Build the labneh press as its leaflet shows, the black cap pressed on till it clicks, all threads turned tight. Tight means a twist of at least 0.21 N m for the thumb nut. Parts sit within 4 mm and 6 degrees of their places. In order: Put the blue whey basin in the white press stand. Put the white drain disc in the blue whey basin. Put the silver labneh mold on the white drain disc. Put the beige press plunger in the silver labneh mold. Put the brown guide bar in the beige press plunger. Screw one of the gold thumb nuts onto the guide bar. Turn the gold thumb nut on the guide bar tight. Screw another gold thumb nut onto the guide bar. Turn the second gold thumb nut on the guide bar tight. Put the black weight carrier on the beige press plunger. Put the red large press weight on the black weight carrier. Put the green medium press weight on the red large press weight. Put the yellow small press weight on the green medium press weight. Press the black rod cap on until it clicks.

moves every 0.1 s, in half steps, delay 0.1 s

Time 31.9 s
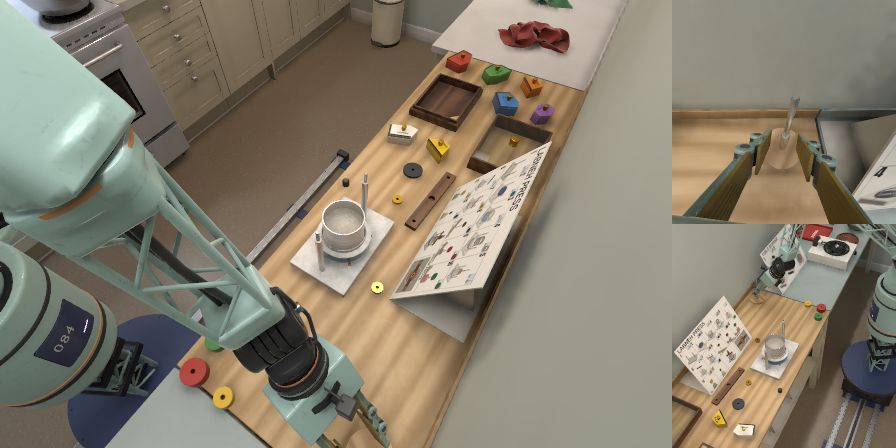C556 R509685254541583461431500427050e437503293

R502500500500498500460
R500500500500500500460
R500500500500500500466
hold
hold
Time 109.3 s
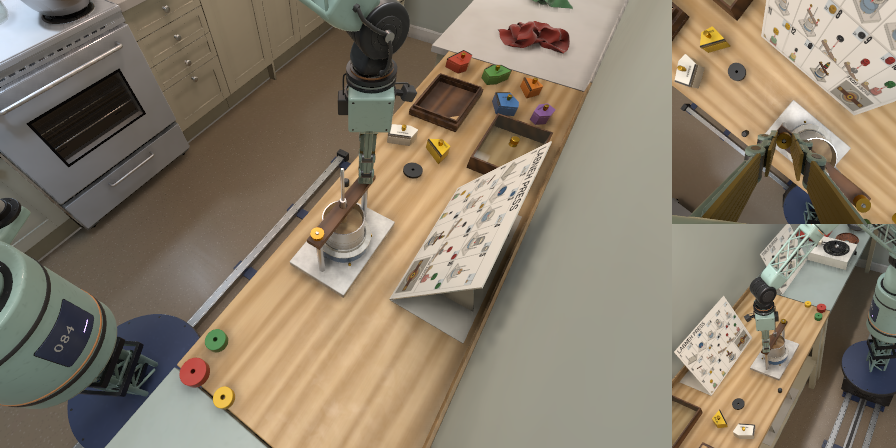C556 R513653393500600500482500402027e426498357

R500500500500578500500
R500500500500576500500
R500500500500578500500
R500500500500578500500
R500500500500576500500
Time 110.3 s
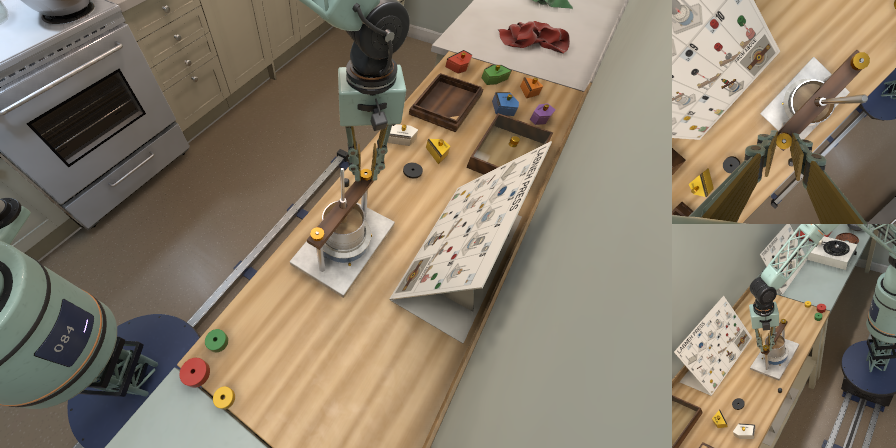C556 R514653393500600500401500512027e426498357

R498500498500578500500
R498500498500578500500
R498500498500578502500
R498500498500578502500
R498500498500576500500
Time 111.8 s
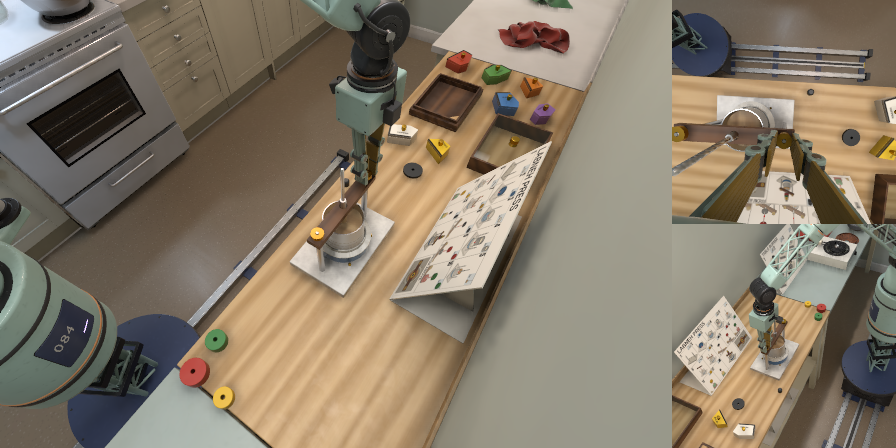C556 R514653393500600500573500568027e426498357

R498498500500578500500
R498498502500578500500
R498498502502578500500
R498498502502578500500
R498498502500578500500
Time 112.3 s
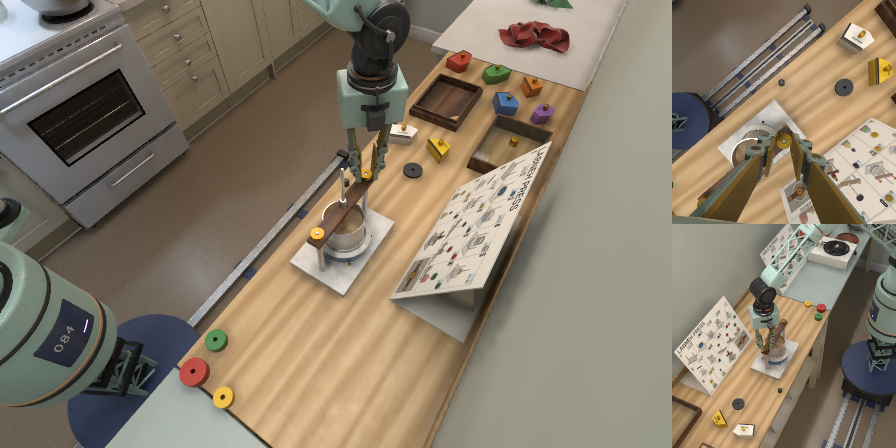C556 R514653393500600500600500499027e426498357

R498498502500576500500
R498498502500576500500
R500498502500578500510
R500498502502558500500
R500498502502524500500
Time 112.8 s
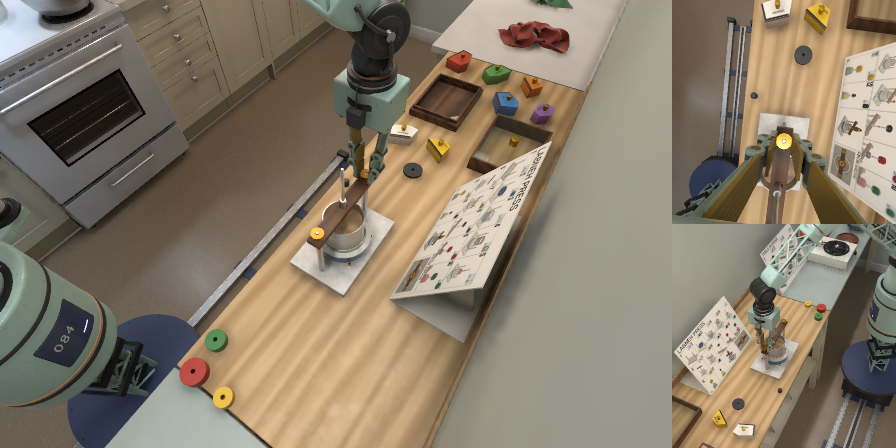C556 R514653393500600500574500433027e426498357

R500498502500504500500
hold
R500500500500478500500
R500500498500446500500
R500500498500426500500
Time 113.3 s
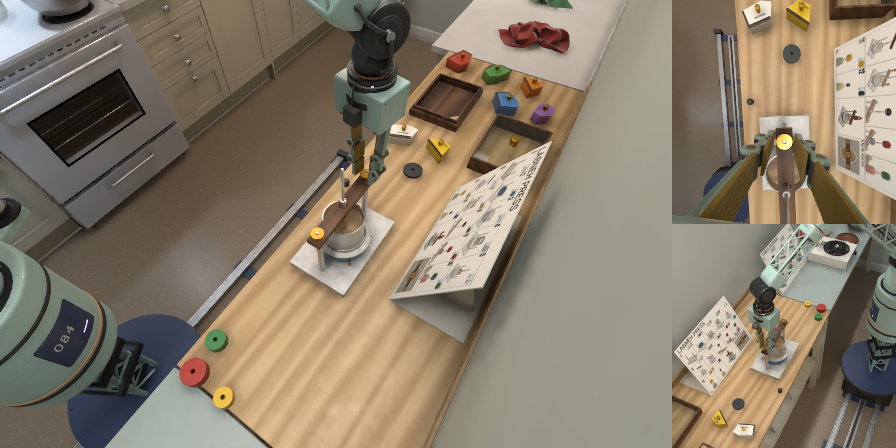C556 R514653393500600500578500438037e426498357

R500500500500422500500
R500500500500422500500
R500500500500422500500
R500500500500422500500
R500500500500422500500
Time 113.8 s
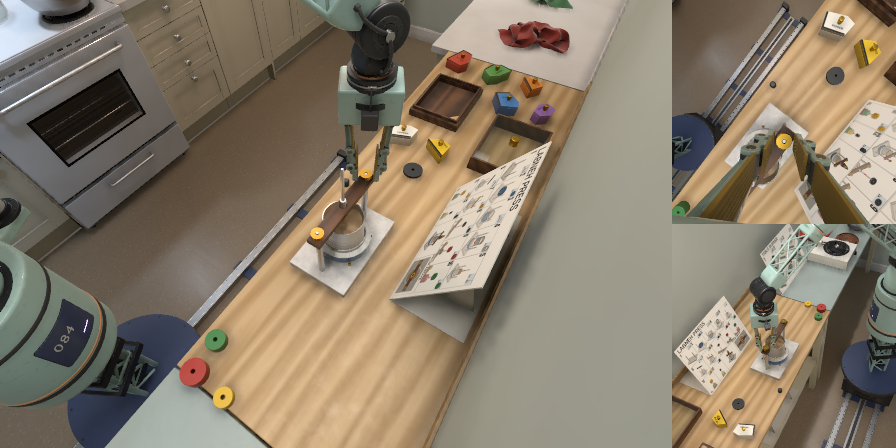C556 R514653393500600500600500508037e426498357

R500500500500424500500
R500500500500424500500
R500500500500422500500
R500500500500422500500
R500500500500422500500
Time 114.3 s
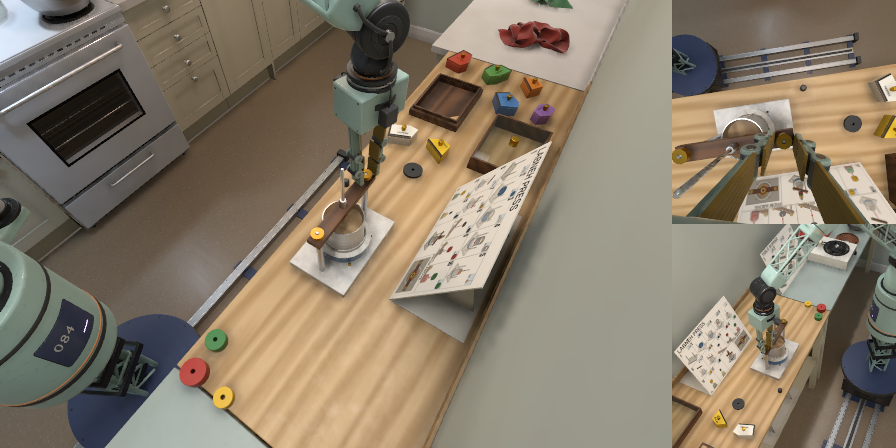C556 R514653393500600500567500575037e426498357

R500500500500424500500
R500500500500424500500
R500500500500422500500
R500500500500422500500
R500500500500422500500
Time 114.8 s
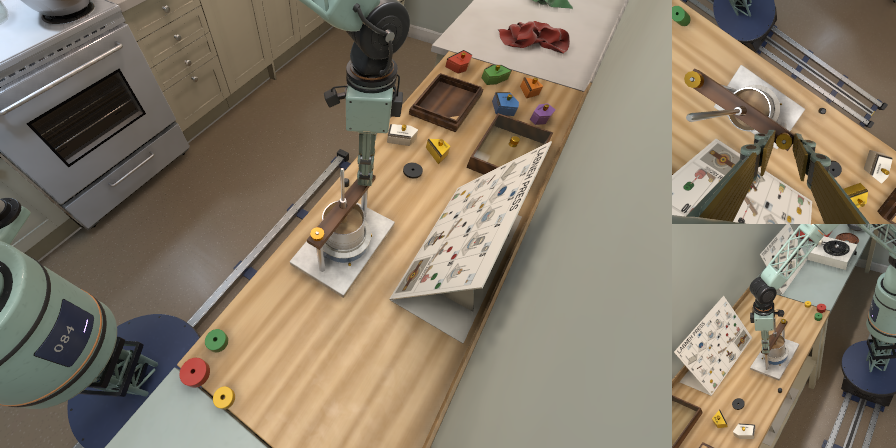C556 R514653393500600500497500600037e426498357

R500500500500422500500
R500500500500424500500
R500500500500424500500
R500500500500422500500
R500500500500422500500
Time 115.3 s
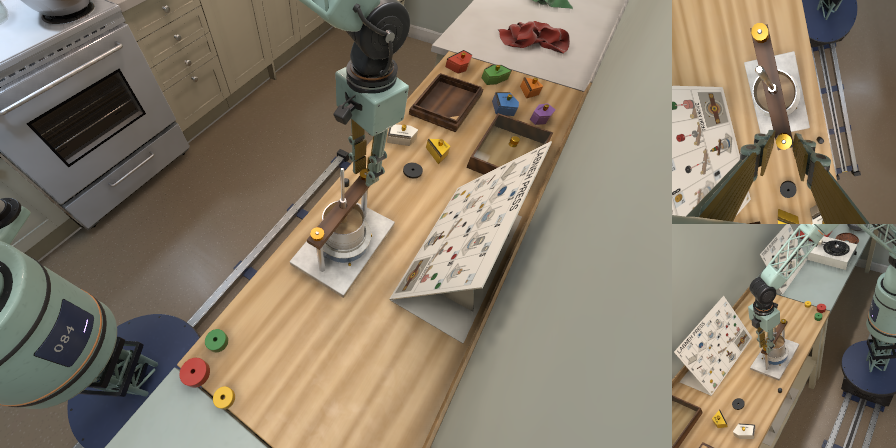C556 R514653393500600500430500571037e426498357

R500500500500424500500
R500500500500424500500
R500500500500422500500
R500500500500422500500
R500500500500424500500
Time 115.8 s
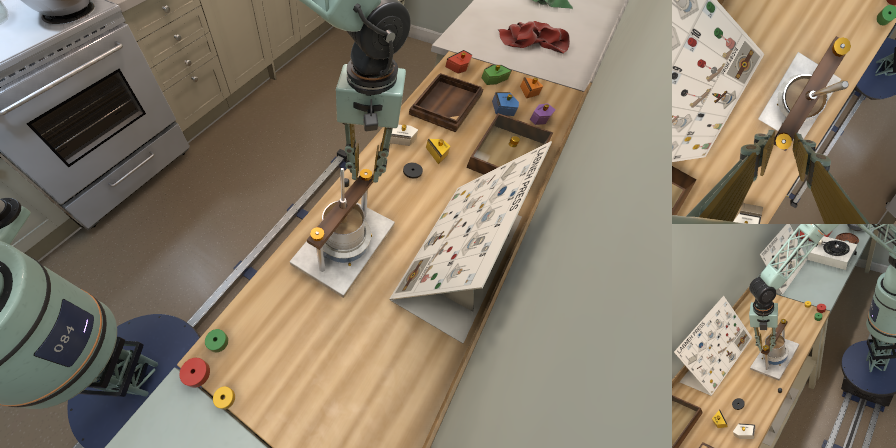C556 R514653393500600500400500503037e426498357

R500500500500422500500
R500500500500422500500
R500500500500424500500
R500500500500424500500
R500500500500422500500
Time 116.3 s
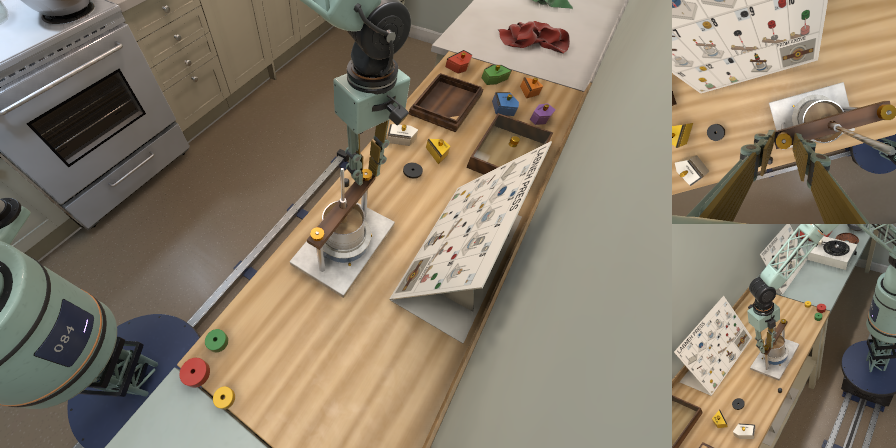C556 R514653393500600500425500434037e426498357

R500500500500422500500
R500500500500422500500
R500500500500422500500
R500500500500434500500
R500500500500464500500
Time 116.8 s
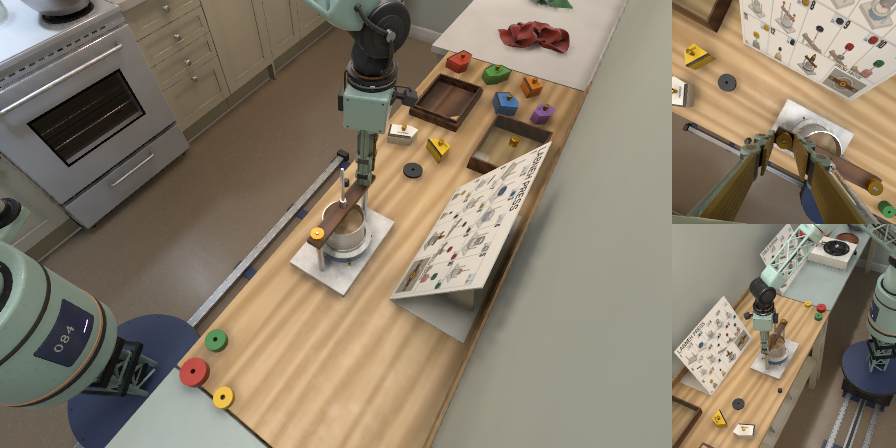C556 R514653393500600500490500401037e426498357

hold
R500500500500500500500
R500500500500500500482
hold
hold
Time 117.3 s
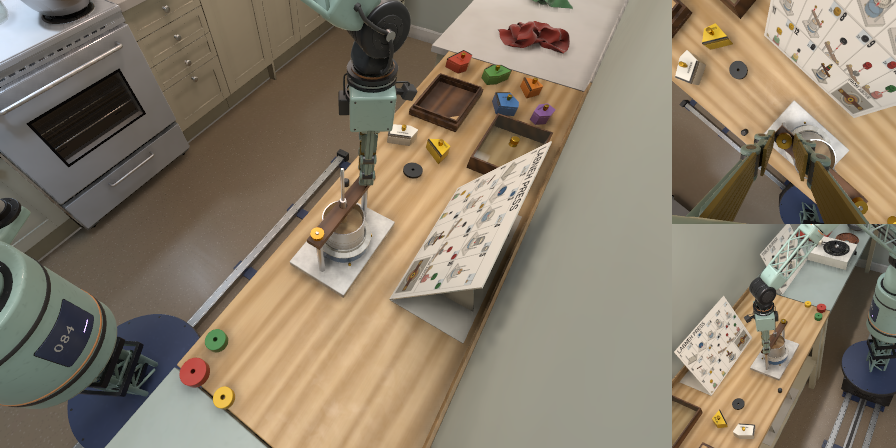C556 R514653393500600500500500400032e426498357

hold
hold
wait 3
R500500500500534500500
R500500500500568500500
R500500500500578500500
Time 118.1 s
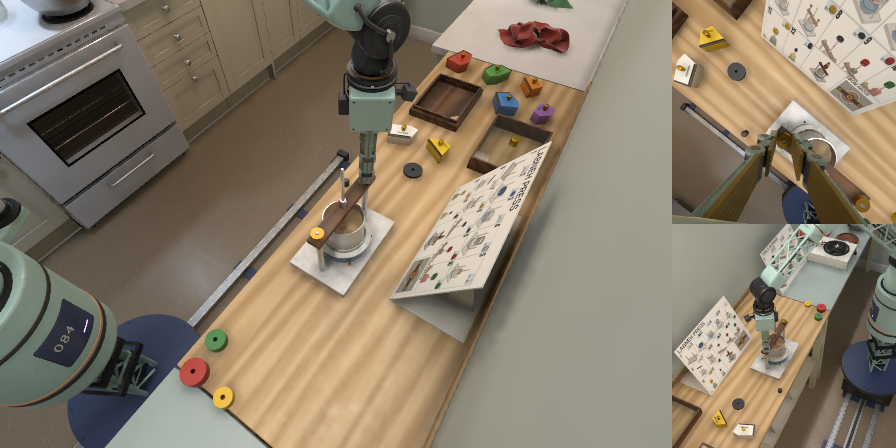C556 R514653393500600500482500402027e426498357

R500500500500578500500
R500500500500578500500
R500500500500578500500
R500500500500576500500
R498500500500576500500
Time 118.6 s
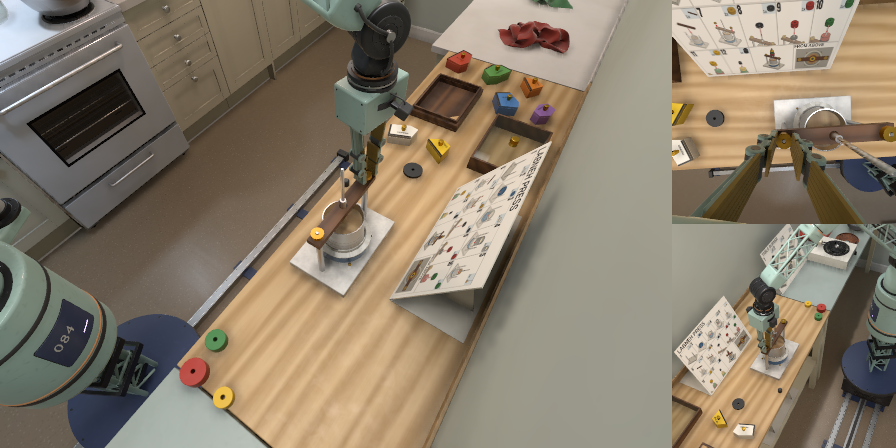C556 R514653393500600500419500441027e426498357

R498500500500578500500
R498500500500578500500
R500500500500578500500
R500500500500578500500
R498500500500576500500
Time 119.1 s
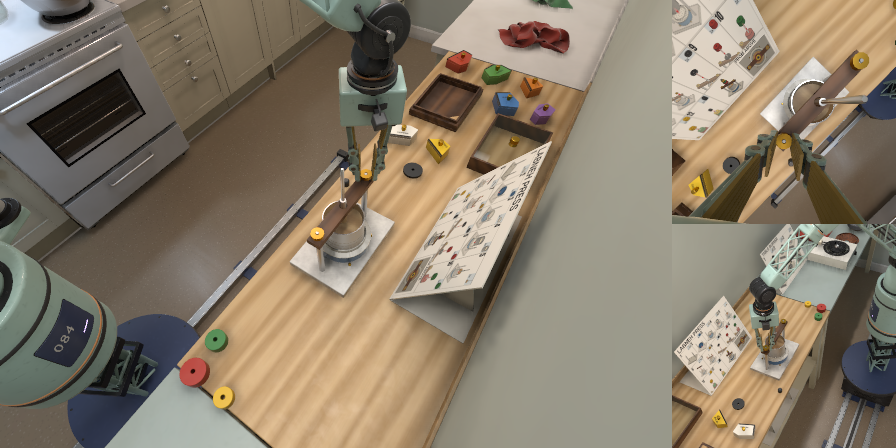C556 R514653393500600500401500513027e426498357

R498500500500576500500
R498500500500578500500
R498500500500578500500
R498500500500578500500
R498500500500578500500
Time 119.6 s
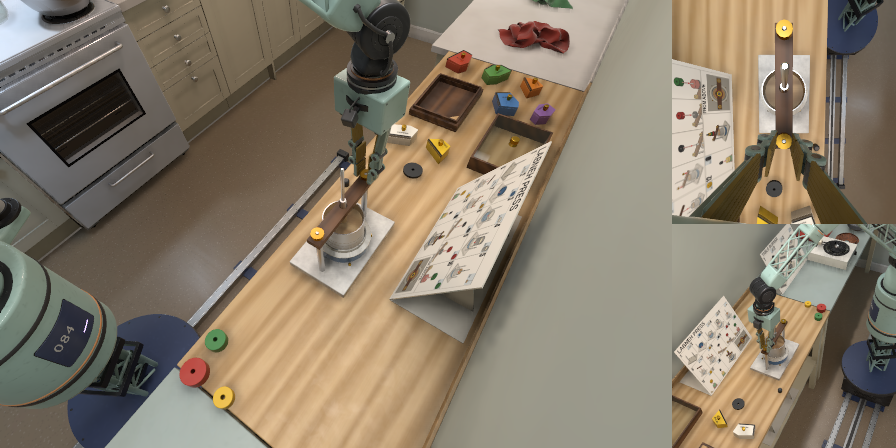C556 R514653393500600500436500577027e426498357

R498500500500578500500
R498500500500578500500
R498500500500576500500
R498500500500576500500
R498498500500578500500
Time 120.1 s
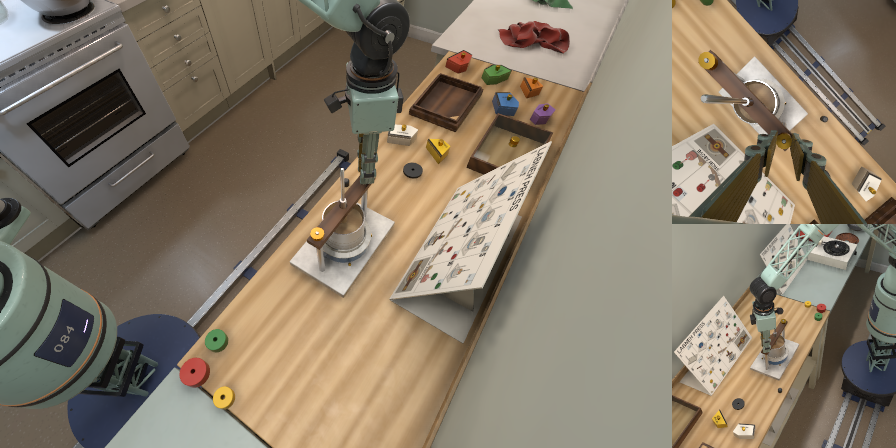C556 R514653393500600500506500600027e426498357

R498498500500578500500
R498498500500578500500
R498498500500578502500
R498498500500576502500
R498498500500578500500
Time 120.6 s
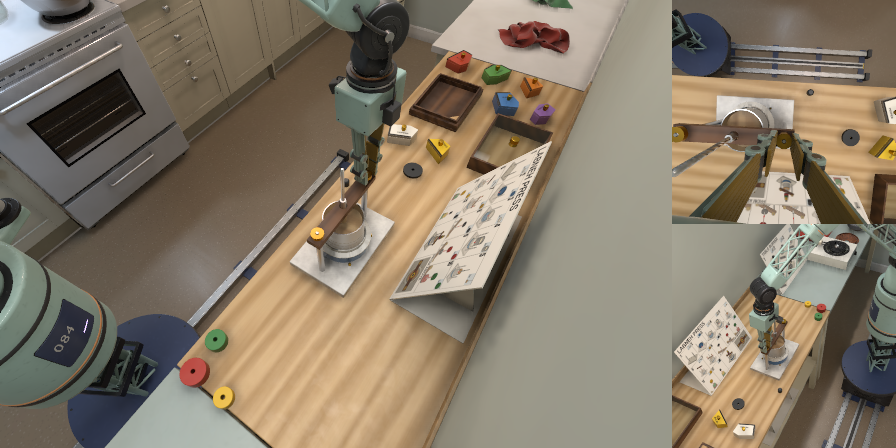C556 R514653393500600500573500568027e426498357

R498498500500578500500
R498498500500576500500
R498498500500578500500
R498498500500578500500
R498498500500578500500
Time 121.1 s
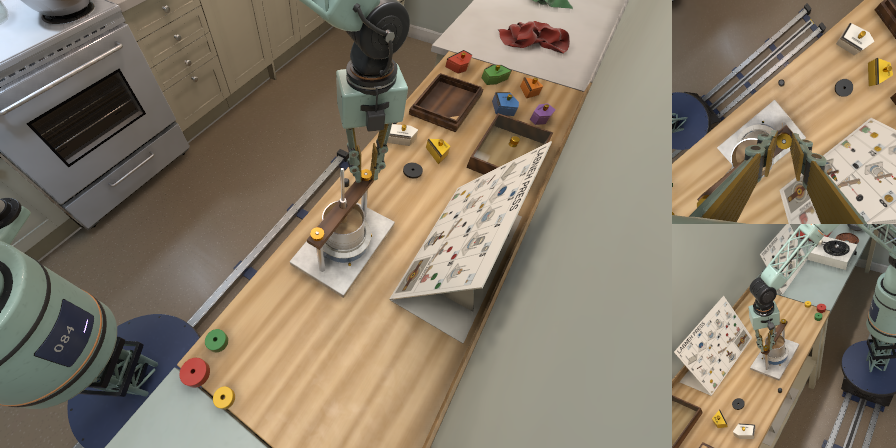C556 R514653393500600500600500499027e426498357

R498498500500576500500
R498498500500578500500
R498498500500578500510
R500498500500556500500
R500498500500524500500
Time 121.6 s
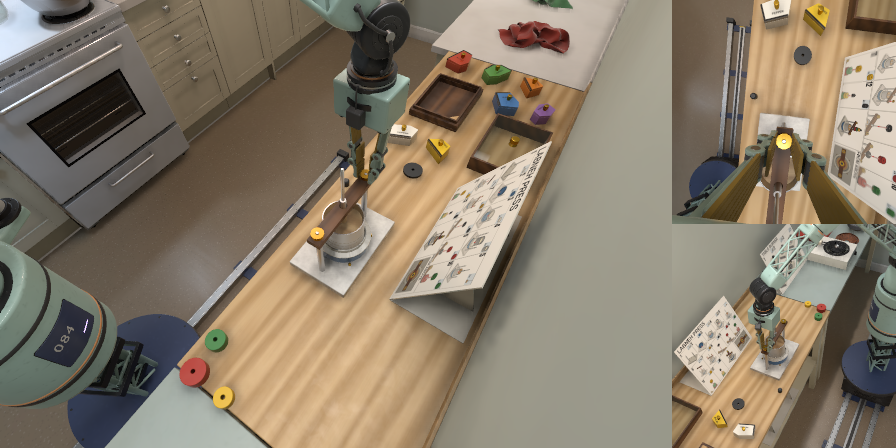C556 R514653393500600500574500433034e426498357

R500500500
hold
R500500500500478500500
R500500500500446500500
R500500500500426500500
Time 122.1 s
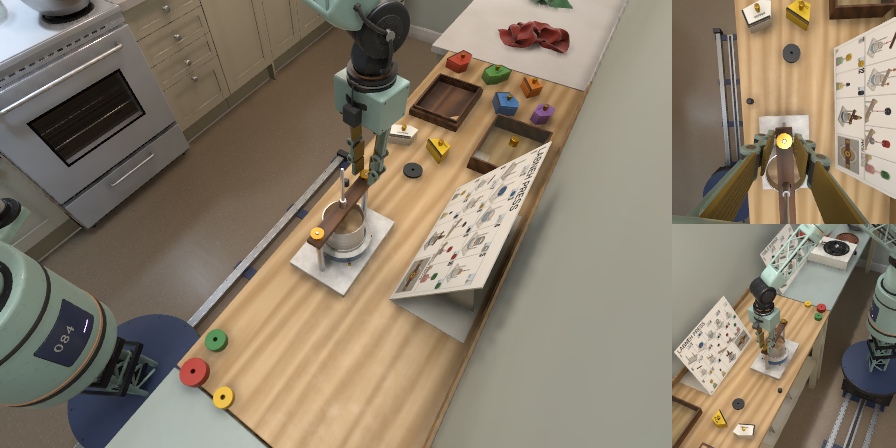C556 R514653393500600500578500438037e426498357

R500500500500422500500
R500500500500422500500
R500500500500422500500
R500500500500422500500
R500500500500422500500
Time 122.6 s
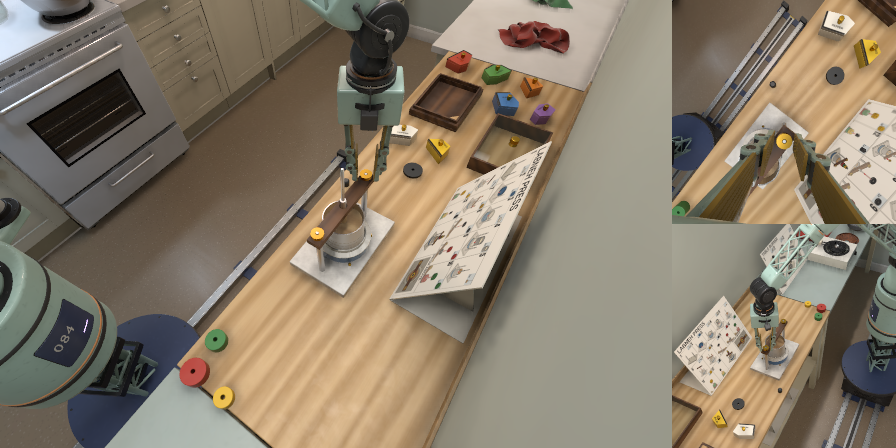C556 R514653393500600500600500508037e426498357

R500500500500422500500
R500500500500424502500
R500500500500424502500
R500500500500422500500
R500500500500422500500
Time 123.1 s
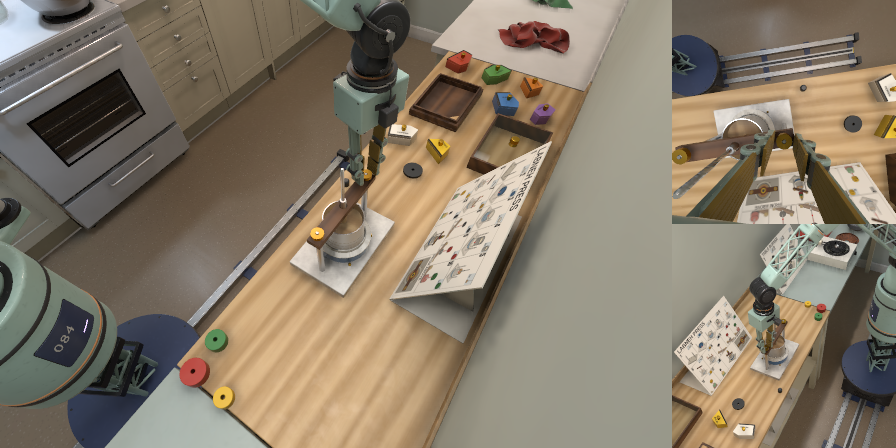C556 R514653393500600500567500574037e426498357

R500500500500422500500
R500500500500422500500
R500500500500424500500
R500500500500424500500
R500500500500422500500
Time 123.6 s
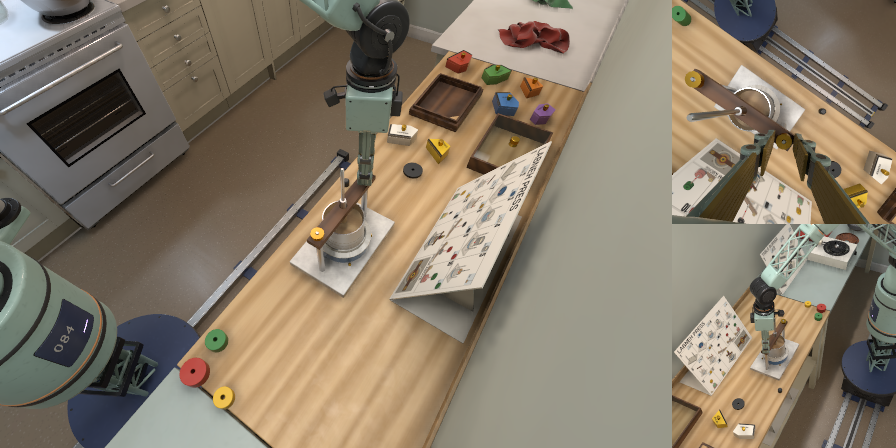C556 R514653393500600500498500600037e426498357

R500500500500422500500
R500500500500422500500
R500500500500424500500
R500500500500424500500
R500500500500422500500
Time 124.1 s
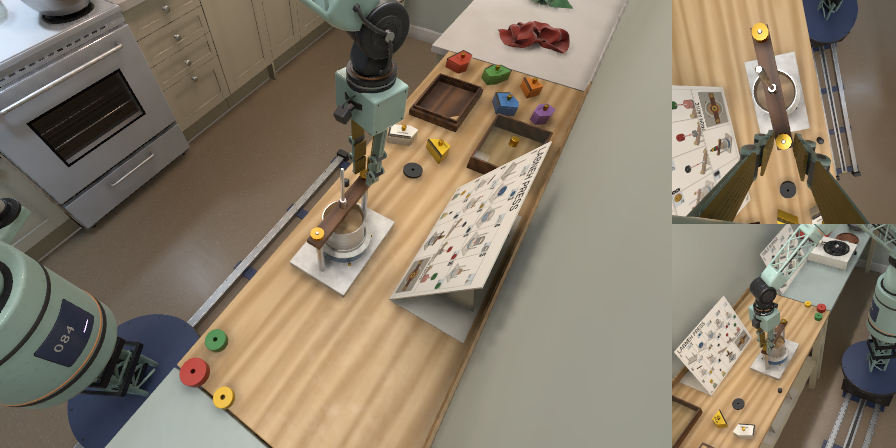C556 R513653393500600500430500571037e426498357

R500500500500422500500
R500498500500422500500
R500500500500424500500
R500502500500424500500
R500500500500424500500
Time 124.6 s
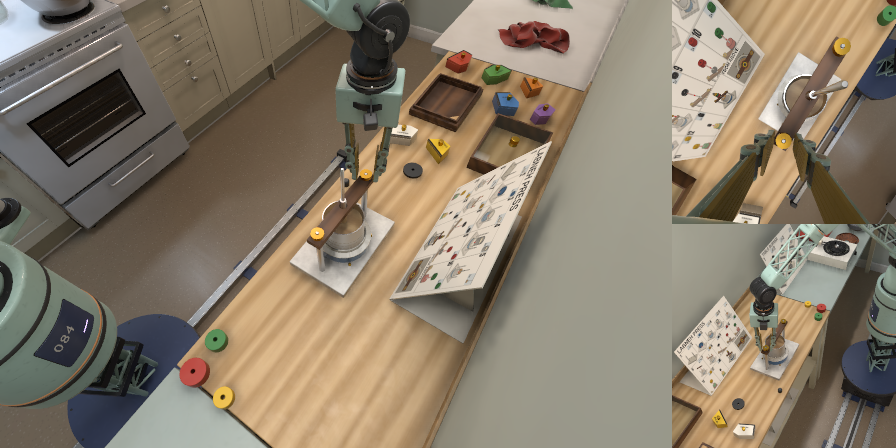C556 R513653393500600500400500504037e426498357

R500500500500422500500
R500500500500422500500
R500500500500422500500
R500500500500424500500
R500500500500424500500
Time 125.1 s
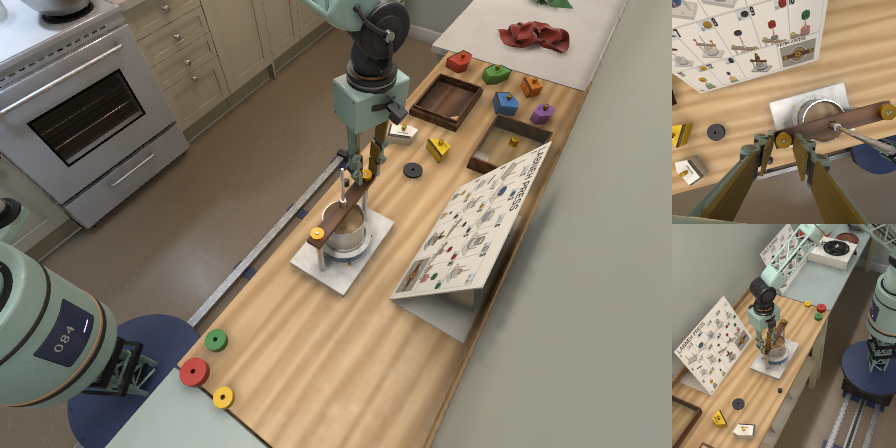C556 R514653393500600500425500434037e426498357

R500500500500422500500
R500500500500422500500
R500500500500424500500
R500500500500434500500
R500500500500462500500
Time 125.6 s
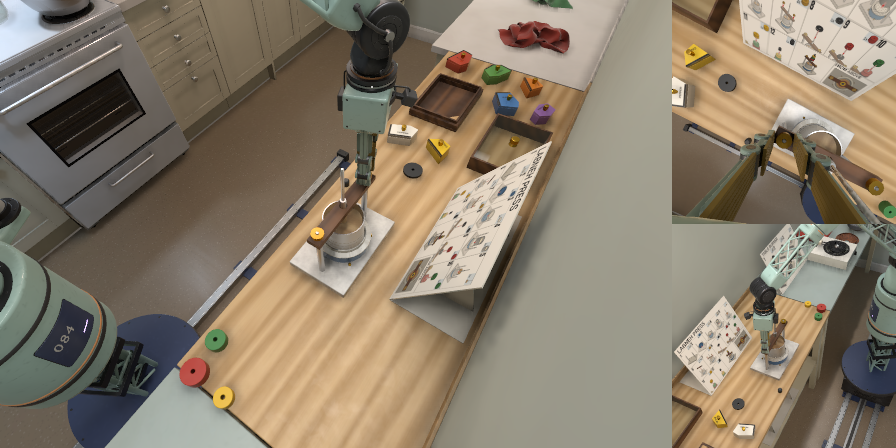C556 R514653393500600500489500401037e426498357

hold
hold
R500500500500502500482
hold
hold
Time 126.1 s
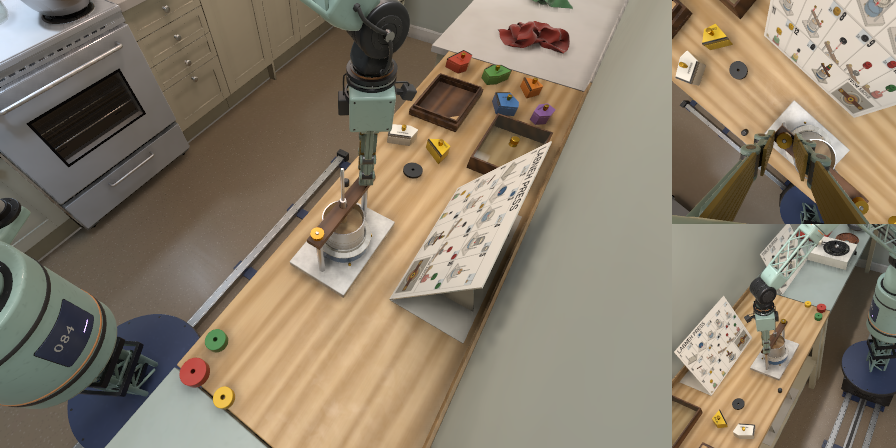C556 R514653393500600500499500400036e426498357

hold
R500500500
hold
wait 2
R500500500500534500500
R500500500500566500500
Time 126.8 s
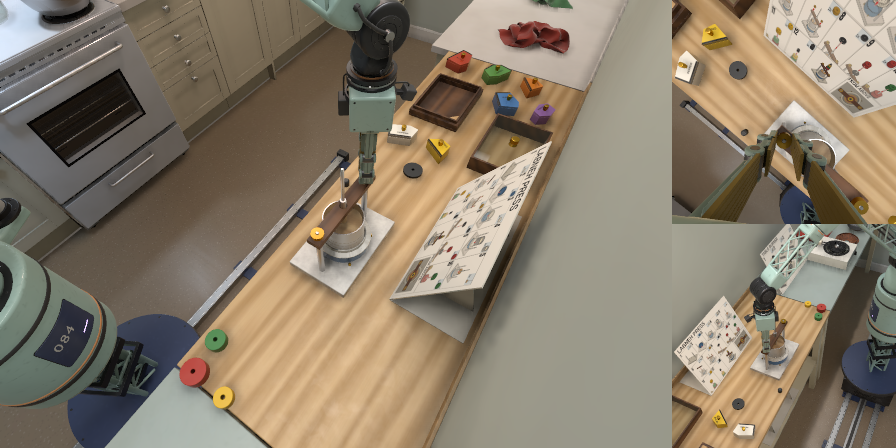C556 R514653393500600500489500401028e426498357

R500500500500576500500
R500500500500578500500
R500500500500578500500
R500500500500578500500
R500500500500576500500
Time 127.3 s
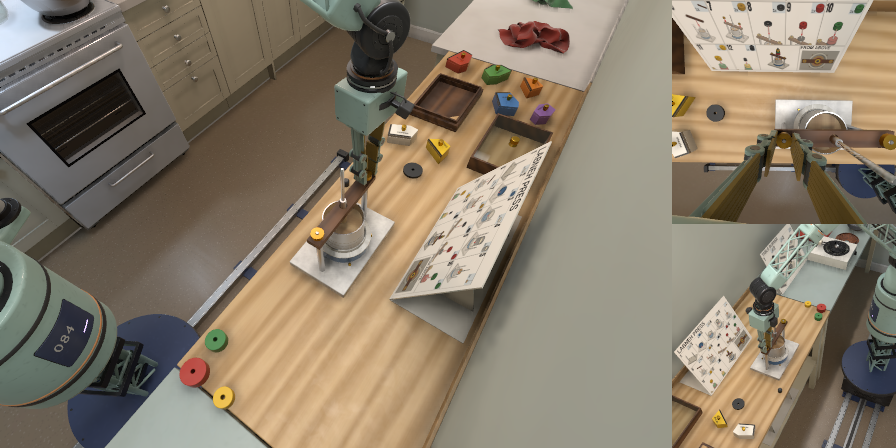C556 R514653393500600500424500435028e426498357

R500500500500576500500
R500500498500578500500
R500500498500578500500
R500500500500578500500
R498500500500578500500
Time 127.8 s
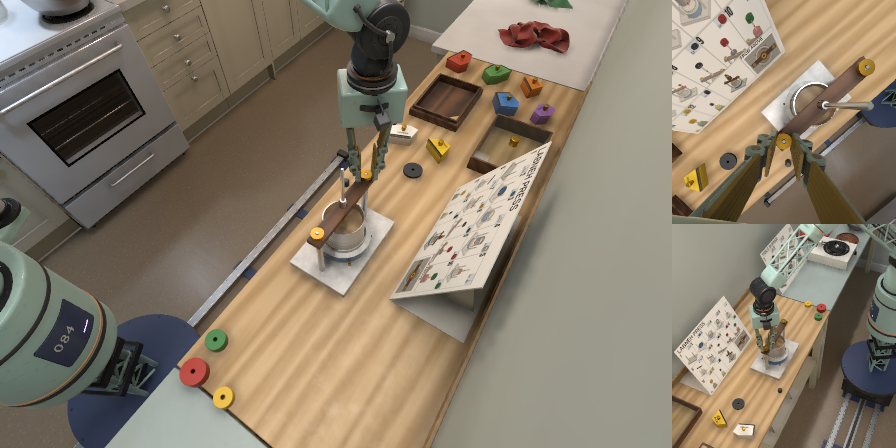C556 R514653393500600500400500505027e426498357

R498498500500578500500
R498498500500576500500
R500498500500576500500
R500498500500578500490
R498498500500578500500
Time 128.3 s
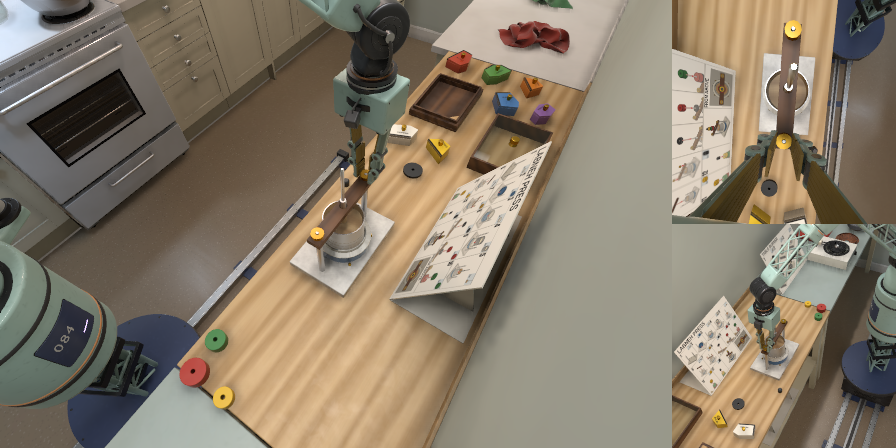C556 R514653393500600500431500572027e426498357

R498498500500576500500
R498498500500576500500
R500498500500578500500
R500498500500578500500
R498498500500578500500
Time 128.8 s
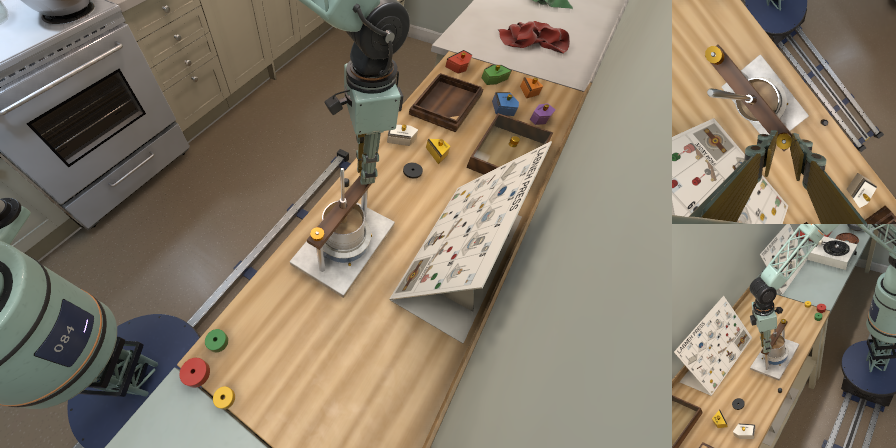C556 R514653393500600500499500600027e426498357

R498498500500578500500
R498498500500578500500
R500498500500576500500
R500498500500576500500
R498498500500578500500
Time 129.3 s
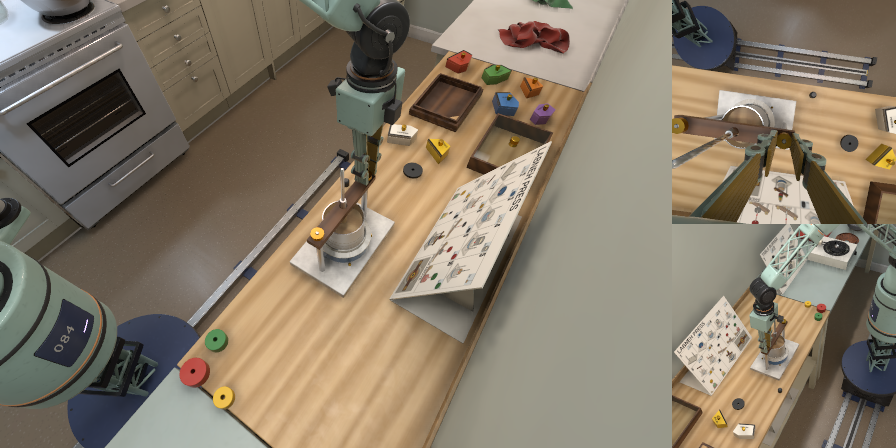C556 R514653393500600500567500574027e426498357

R498498500500578500500
R498498500500578500500
R498498500500578500500
R498498500500578500500
R498498500500576500500
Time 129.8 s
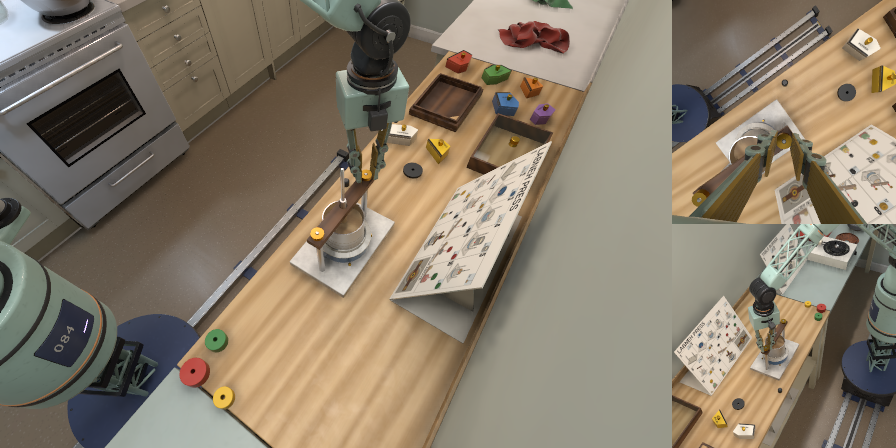C556 R514653393500600500600500507027e426498357

R498498500500576500500
R498498500500578500500
R498498500500578500500
R498498500500578500510
R498498500500558500500
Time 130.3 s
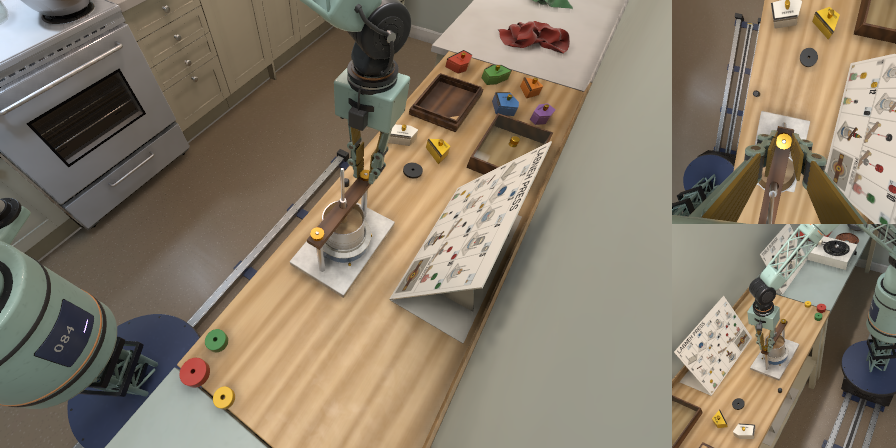C556 R514653393500600500578500437028e426498357

hold
R500500500500504498500
hold
R500500500500478500500
R502500500500446500500
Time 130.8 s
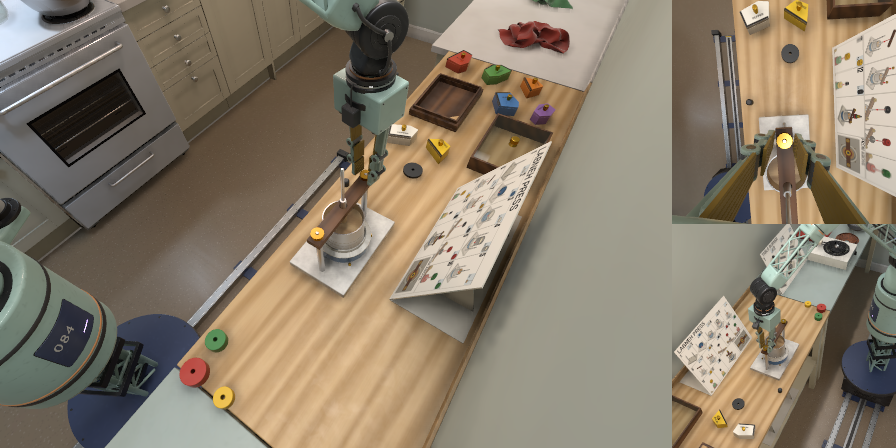C556 R514653393500600500575500434037e426498357

R500500500500426500500
R500500500500422500500
R500500500500422500500
R500500500500422500500
R500498500500422500500
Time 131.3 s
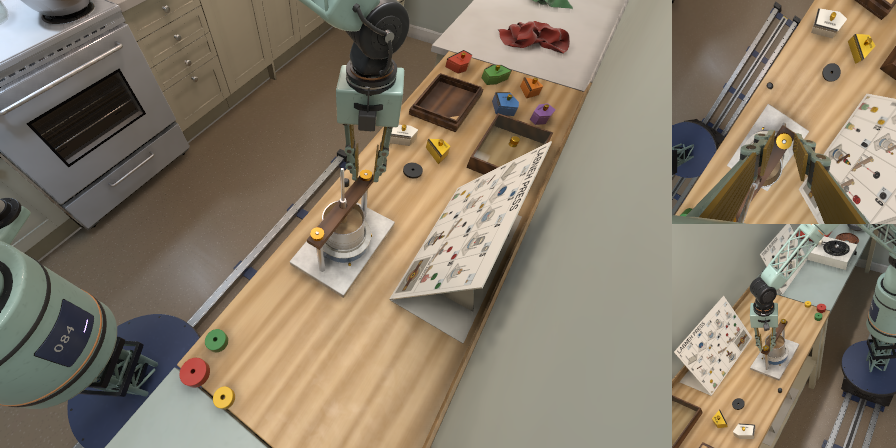C556 R514653393500600500600500501037e426498357

R500500500500422500500
R500500500500422500500
R500500500500424500500
R500500500500424500500
R500500500500422500500
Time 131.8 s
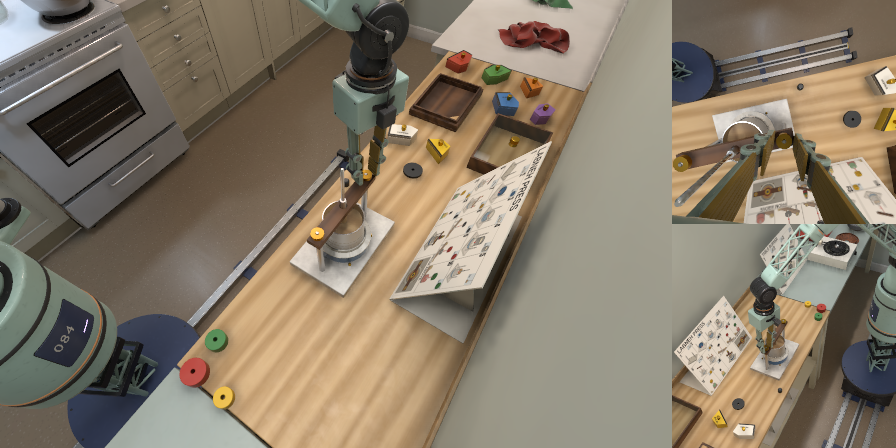C556 R514653393500600500572500569037e426498357

R500500500500422500500
R500500500498422500500
R500500500498424500500
R500500500500424500500
R500500498500422500500
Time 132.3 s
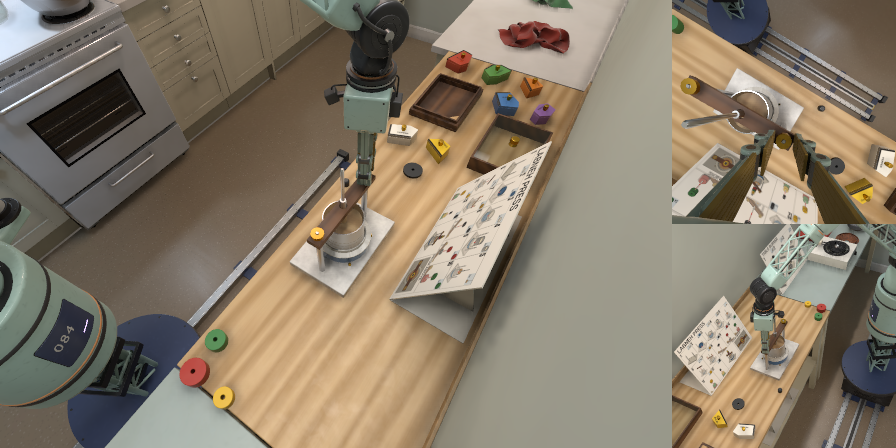C556 R514653393500600500505500600037e426498357

R500500500500422500500
R500500502500422500500
R500500500500422500500
R500500500500424500500
R500500500500424500500
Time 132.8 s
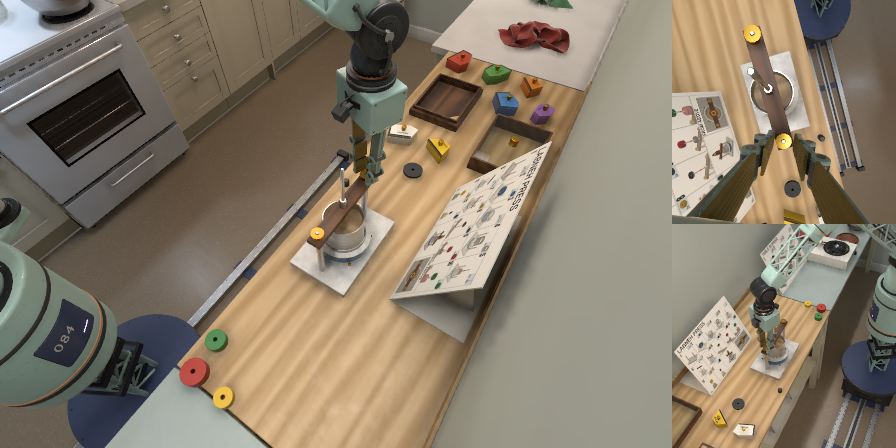C556 R514653393500600500435500576037e426498357

R500500500500422500500
R500500500500422500500
R500500500500424500500
R500500500500422500500
R500500498500422500500
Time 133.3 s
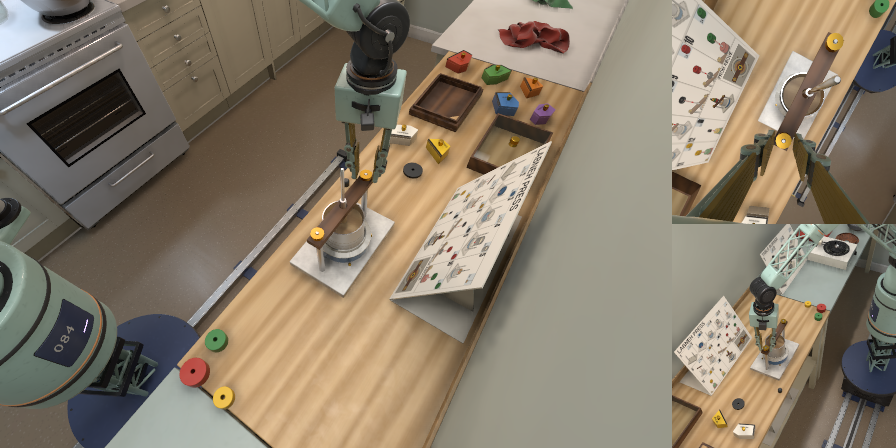C556 R514653393500600500401500510037e426498357

R500500500500424500500
R500500500500424500500
R500500500500422500500
R500500500500422500500
R500500500500422500500
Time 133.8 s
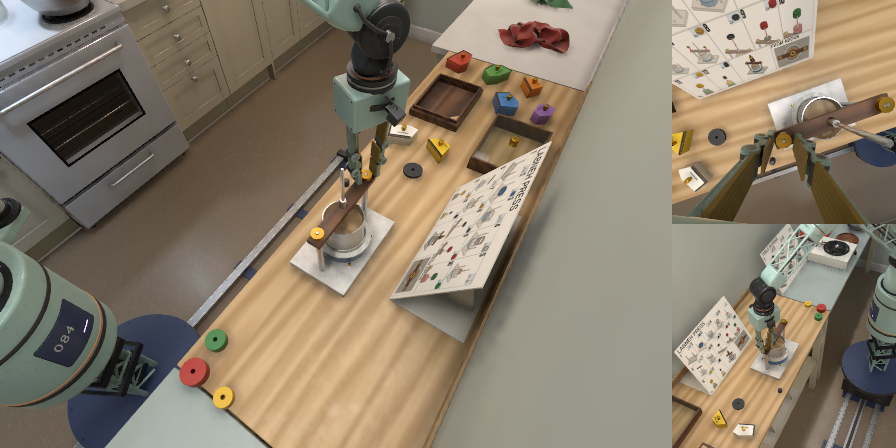C556 R514653393500600500420500439037e426498357

R500500500500424500500
R500500500500424500500
R500500500500422500500
R500500500500422500500
R500500500500432500500
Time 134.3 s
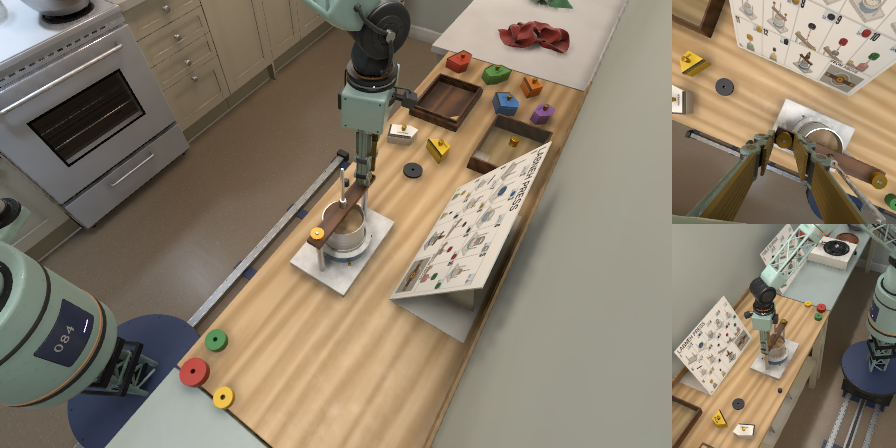C556 R514653393500600500484500401037e426498357

R500500500500464500500
R500500500500490500500
hold
R500500500500502500482
hold
